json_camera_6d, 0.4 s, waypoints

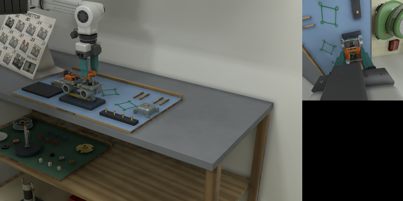R -239 -111 1650, -2 92 40, -54 32 -78, 48. Base. Camera 705, 2 -92 -39
{"arm": {"position": [-0.239, -0.111, 1.650], "rotation": [0.838, 0.234, -0.493, -0.545, 0.320, -0.775], "gripper": 0.048}, "base": [0.000, 0.000, 0.000]}

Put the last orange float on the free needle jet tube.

{"arm": {"position": [-0.239, -0.107, 1.652], "rotation": [0.841, 0.232, -0.490, -0.541, 0.320, -0.778], "gripper": 0.046}, "base": [0.000, 0.000, 0.000]}
